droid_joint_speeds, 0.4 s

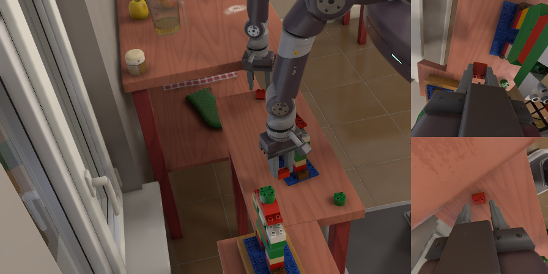R joints 25 61 30 84 2 6 86, 390 -339 810, 0 0 -100, -92 39 0, 45. L joints -14 52 32 82 -1 13 -63, 436 96 856, 1 0 -100, -98 -21 -1, 30. Torso joints 833. Base. Camera 656 958 1759, -3 -75 -65, -98 15 -12

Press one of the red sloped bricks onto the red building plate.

[0.00, 0.00, 0.00, 0.00, 0.00, 0.00, 0.00, 0.52, -0.19, -0.47, -0.15, 0.22, 0.00, 0.40, 0.19, 1.00, 0.000, 0.000, 0.000, 0.000]
